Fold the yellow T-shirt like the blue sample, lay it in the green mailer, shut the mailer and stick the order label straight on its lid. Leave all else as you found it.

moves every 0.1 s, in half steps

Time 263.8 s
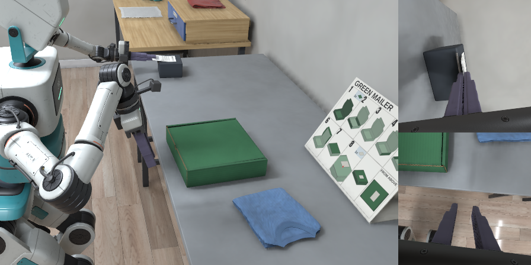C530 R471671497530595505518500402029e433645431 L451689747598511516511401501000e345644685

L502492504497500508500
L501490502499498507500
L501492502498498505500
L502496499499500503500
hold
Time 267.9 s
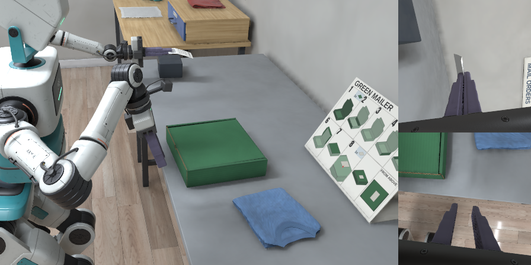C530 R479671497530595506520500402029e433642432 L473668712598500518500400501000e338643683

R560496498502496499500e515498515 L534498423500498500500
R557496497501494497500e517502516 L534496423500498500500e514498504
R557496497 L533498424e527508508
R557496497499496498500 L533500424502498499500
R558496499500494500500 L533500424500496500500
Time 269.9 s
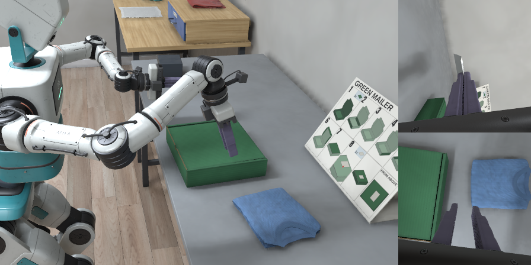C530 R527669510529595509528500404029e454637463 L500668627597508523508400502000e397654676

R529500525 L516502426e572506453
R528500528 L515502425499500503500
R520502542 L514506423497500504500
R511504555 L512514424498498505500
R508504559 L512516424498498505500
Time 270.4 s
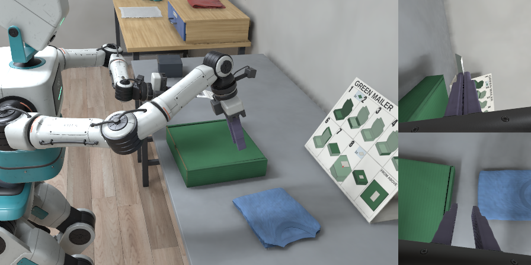C530 R533669521529595509528500404029e457635475 L503670606596512525511401503000e416658660

R508504559 L511514422497498504500e555510428
R507506560 L510514420499498503500e551506426
R507506562 L511514422500498504500
R507504562 L509516423498498505500
R507504560 L509516423498498505500
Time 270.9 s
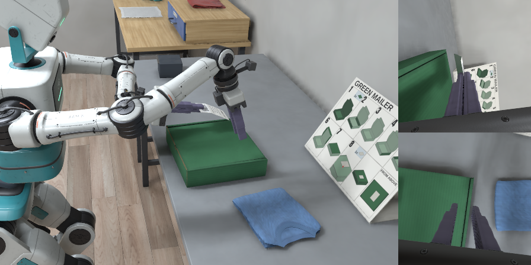C530 R535671538529595509528500404029e458632491 L506674584595516527515401505000e429661639

R507506560 L511516422498498505500
R508506559 L510514425
R506504551 L508512433499500503500e516504431
R505502545 L507510444499498503500e511498444
R506502537 L506508452499498503500
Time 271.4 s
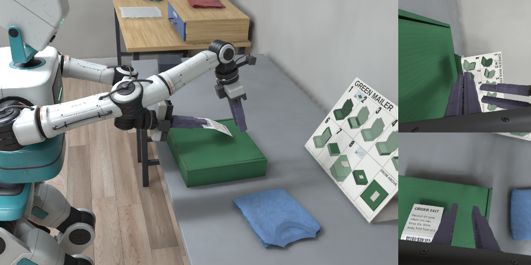C530 R537672552529595509528500404029e455629510 L509678564594520529519402506000e435663619

R504502525 L502506470
hold
hold
hold
hold
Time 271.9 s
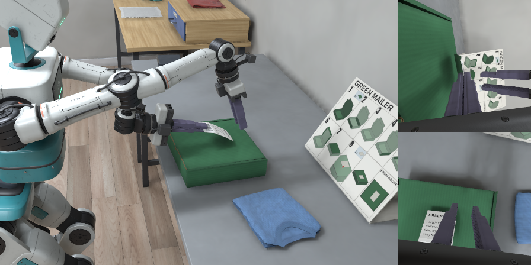C530 R537672556530595509528500404029e452627518 L509679561593521529519402507000e435664615

hold
R493506508 L502504499
R483514516 L502510499500502500500
R482516516 L502512499
R482516518 L503510501
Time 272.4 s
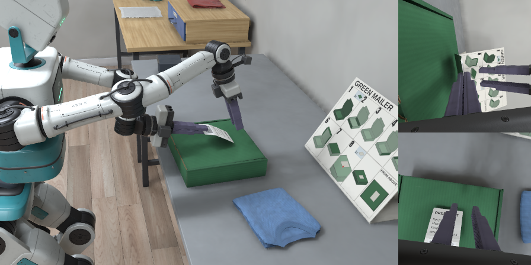C530 R534675559530595509528500404029e455631511 L510680560594521529520402506000e435664615

R481516519 L503510501500502500500
R482516518 L502512499
R487514514 L499510498501500502500
R490516512 L497510499499500503500
R494516510 L497510499
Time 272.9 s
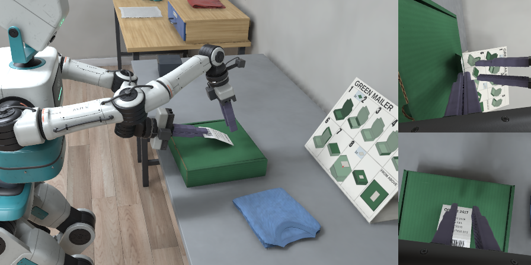C530 R531679563530595509528500404029e456634509 L510683560594522528521402507000e434666616

R493514513 L497510499
R492514511 L496510500501500502500
R492516511 L496510500
R497516506 L497508499499500503500
R497514504 L499508498
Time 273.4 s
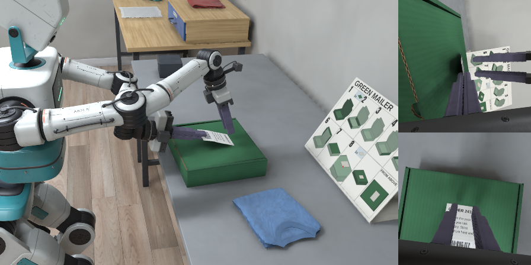C530 R529684565530595509528500404029e457637509 L509686560593523528522403507000e434667616

R499514503 L499506498
R499514503 L498506501
R499516503 L498508501499500503500
R498514501 L500508500
R498508501 L500504500
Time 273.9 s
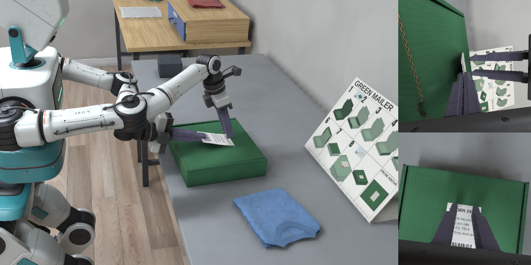C530 R529687566530595509528500404029e457639508 L508688560593525527524403507000e434668616

R500502500
hold
L500500500
hold
R500504500
R500508500
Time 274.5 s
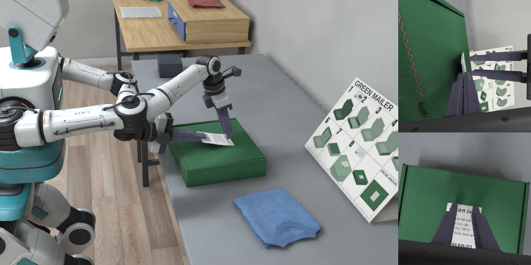C530 R529688566530595509528500404029e457640508 L508688560593525527524403507000e434668616

R500510500
R500508500
R500508500
R500510500
R500510500
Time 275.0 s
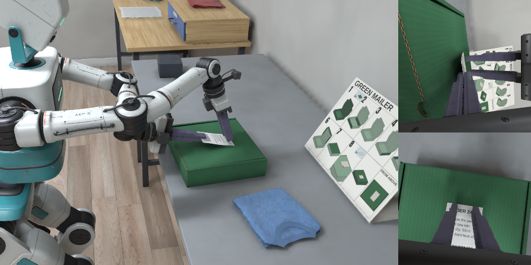C530 R529691566530595509528500404029e457641507 L508688560593525527524403507000e434668616

R500508500
R500504500
R500504500
hold
R500504500
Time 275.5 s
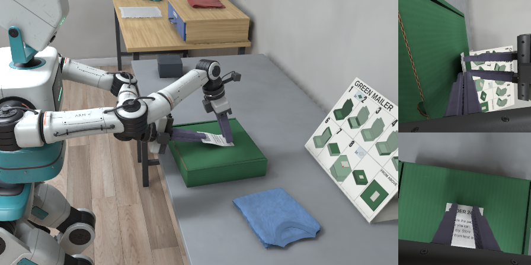C530 R529692566530595509528500404029e457642507 L508688560593525527524403507000e434668616

hold
R500504500
R500504500
R500504500
R500504500
R500506500
R500508500
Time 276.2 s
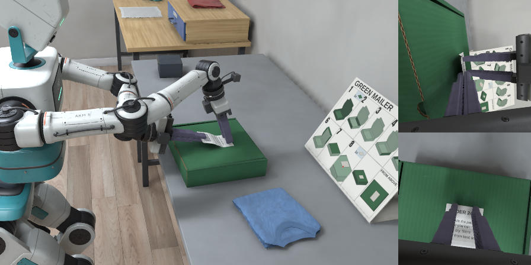C530 R528692566530595509528500404029e457642507 L508688560593525527524403507000e434668616

R500510500
hold
R500500500 L500500500
hold
hold
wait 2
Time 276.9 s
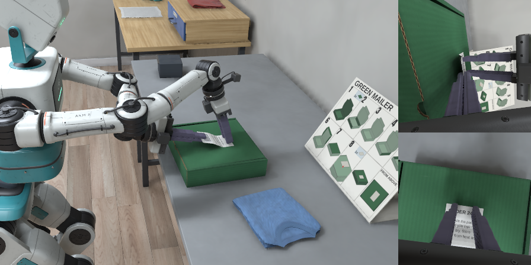C530 R528692566530595509528500404029e457642507 L508688560593525527524403507000e434668616

hold
R500502500
R500504500
R500506500
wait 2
L500502500500500500511
hold
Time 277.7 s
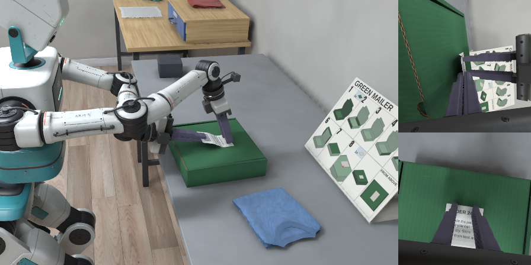C530 R528692566530595509528500404029e457642507 L508688560593524527524403507004e434668616

hold
hold
hold
hold
hold
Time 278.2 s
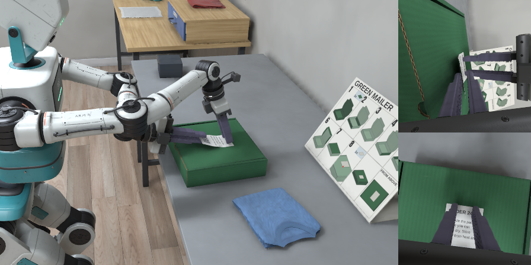C530 R528692566530595509528500404029e457642507 L508688560593525527524403507011e434668616

hold
L497500499
L490500498
L484500495
L484500495
L484500495
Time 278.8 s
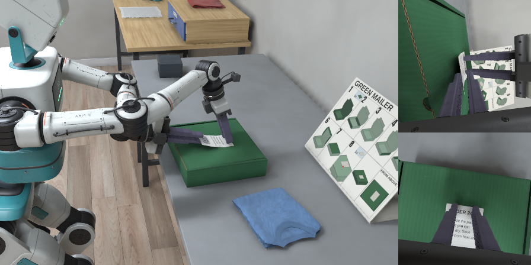C530 R528692566530595509528500404029e457642507 L505688559593525527524403507011e434669615

L484500495
L481498494
L478496493
L477496491
L476496492
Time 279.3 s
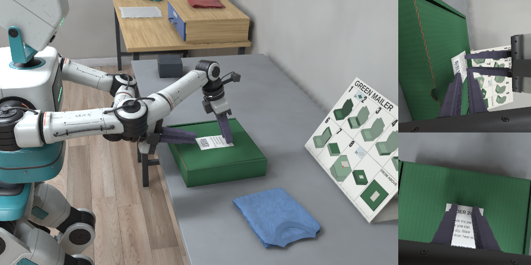C530 R528692566530595509528500404029e457642507 L500687557593525527524403507011e433669614

L482496496
L492498497
L500500500500498500500
hold
hold
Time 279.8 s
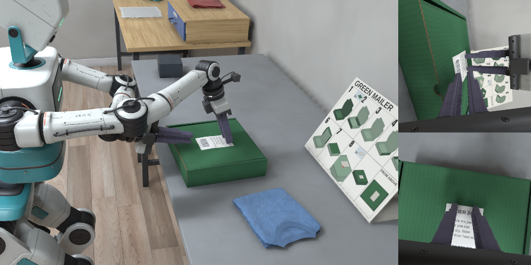C530 R528692566530595509528500404029e457642507 L497686557593525528523403507011e433670613

R500508500 L496490514500500500504
R500510500498498501500 L492478527500500500509
L493474533
R501512497499500503500 L492476536500500500521
L487474552502502499500e496480556
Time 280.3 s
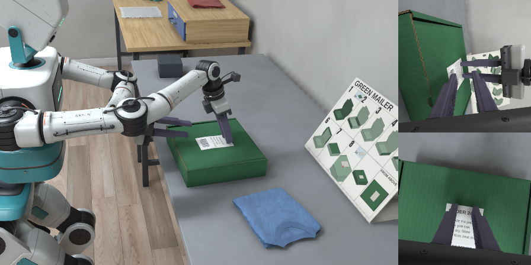C530 R528692566530595509529500404029e457642507 L495681564593524528523403507032e433667620

L484468569501506497513e488476581
L484466576501506497500e480478587
R501510497 L484470576501506497512e472480589
R499504498 L493474578
R499498498 L502482582500502500513
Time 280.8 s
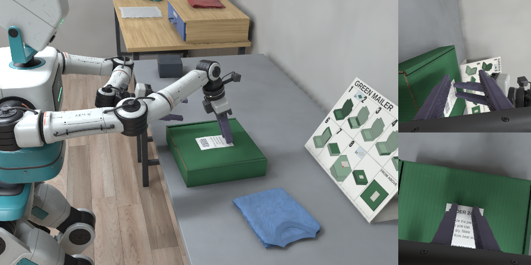C530 R528692566529595509529500404029e457642507 L491673584595522523522402505057e427662644

R498490496 L505484583
R496484497 L505482583500502500514
R492488497 L505484579
R485496497 L505488574500502500515e438480567
R481502494 L505490570499504498500e433478562
